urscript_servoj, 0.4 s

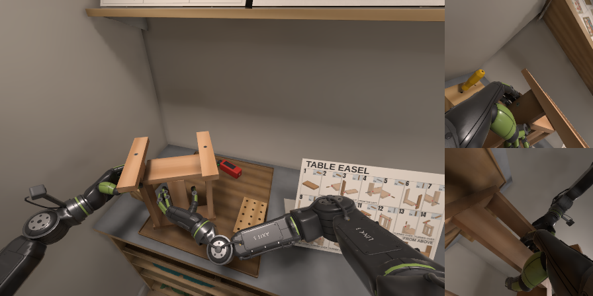R joints 55 26 -102 105 -58 -57 18, 505 35 166, 99 -5 15, 5 100 0, 72, tips 15 4 124, 21 91 125, 4 91 125, -13 90 121, -27 89 109. L joints 21 46 -26 99 128 -29 13, 514 137 253, -1 -100 0, -100 1 -2, 53, tips 15 -14 124, 21 -82 125, 4 -82 126, -12 -82 122, -27 -77 109. Torso joints 458. Base. Head -13 38. Camera 107 -18 640, 77 -17 -61, -22 -98 0
servoj([0.9541, 0.4519, -1.7723, 1.8317, -1.0099, -0.9969, 0.3118]) # right
rq_move(64) # right
set_thumb([0.015, 0.004, 0.124]) # right
set_index([0.021, 0.091, 0.125]) # right
set_middle([0.004, 0.091, 0.125]) # right
set_ring([-0.013, 0.090, 0.121]) # right
set_little([-0.027, 0.089, 0.109]) # right
servoj([0.3628, 0.7977, -0.4499, 1.7324, 2.2362, -0.5119, 0.2251]) # left
rq_move(114) # left
set_thumb([0.015, -0.014, 0.124]) # left
set_index([0.021, -0.082, 0.125]) # left
set_middle([0.004, -0.082, 0.126]) # left
set_ring([-0.012, -0.082, 0.122]) # left
set_little([-0.027, -0.077, 0.109]) # left
set_torso([0.458])
set_base([0.000, 0.000, 0.0000])
set_head([-0.2222, 0.6586])

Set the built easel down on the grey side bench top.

servoj([0.9774, 0.4502, -1.7572, 1.7924, -0.9984, -0.9568, 0.3418]) # right
rq_move(63) # right
set_thumb([0.015, 0.003, 0.124]) # right
set_ring([-0.012, 0.091, 0.121]) # right
set_little([-0.028, 0.093, 0.108]) # right
servoj([0.3638, 0.8002, -0.4508, 1.7343, 2.2361, -0.5106, 0.2291]) # left
rq_move(153) # left
set_thumb([0.018, -0.066, 0.104]) # left
set_index([0.020, -0.052, 0.118]) # left
set_middle([0.004, -0.064, 0.121]) # left
set_ring([-0.012, -0.074, 0.121]) # left
set_torso([0.457])
set_base([0.000, 0.000, 0.0003])
